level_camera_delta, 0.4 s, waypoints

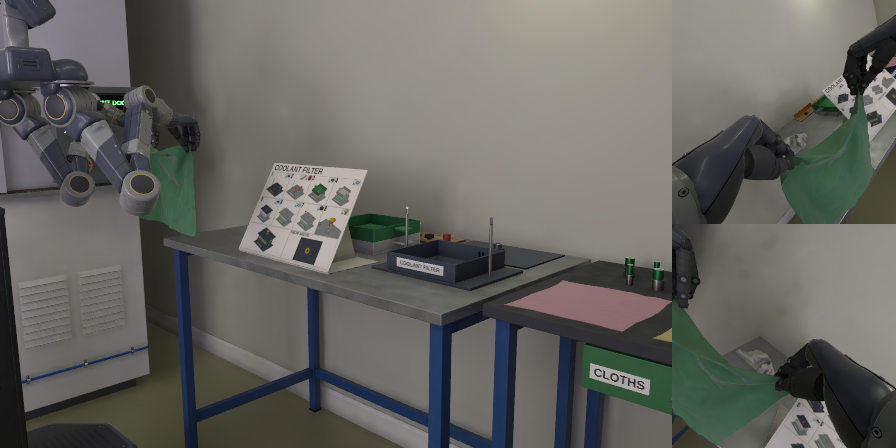R -458 88 1910, 16 90 40, 51 -42 75, 0, tips 14 44 125, 22 54 127, 6 52 126, -12 47 122, -28 49 109. L -612 87 2072, 46 88 -6, -86 43 -29, 0, tips 15 -40 125, 22 -51 126, 3 -48 126, -12 -47 122, -27 -49 109. Base. Camera 1270, 0 17 99, 100 1 0

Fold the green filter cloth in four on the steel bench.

R502538501490500506500t508548471i497471486m499485492r500500500l500500500 L501548502499501512500t507453470i496528486m503513492r500499500l500500500 B500500500
